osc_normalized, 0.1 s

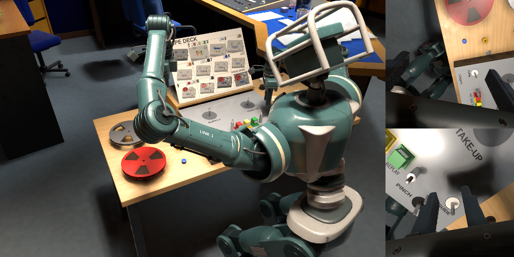R 336 -225 153, 0 0 -100, 72 -70 0, 33. L 369 299 374, 0 0 -100, 76 -65 0, 110. Base. Camera -332 768 838, 62 -52 -59, -65 -76 -2

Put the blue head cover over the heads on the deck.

[-0.022, -0.146, -0.031, -0.003, 0.001, -0.140, 0.40, 0.000, 0.000, 0.000, 0.000, 0.000, 0.000, -1.00, 0.000, 0.000, 0.000]
